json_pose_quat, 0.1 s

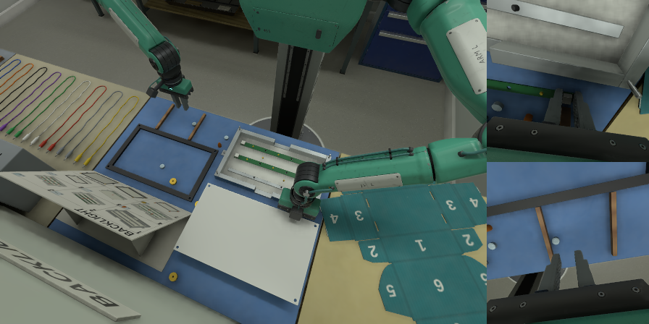R 299 -340 862, 0 0 -100, -1 -100 0, 22. L 539 168 775, 24 0 -97, -2 100 -1, 17. Base. Camera 793 131 1549, -44 -21 -87, -38 93 -3
{"right": {"position": [0.299, -0.340, 0.862], "rotation": [0.001, -1.000, 0.005, 0.002], "gripper": 0.022}, "left": {"position": [0.539, 0.168, 0.775], "rotation": [0.122, -0.010, 0.993, -0.002], "gripper": 0.017}, "base": [0.000, 0.000, 0.000]}

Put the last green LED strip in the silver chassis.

{"left": {"rotation": [0.121, -0.012, 0.993, -0.001], "gripper": 0.000}}
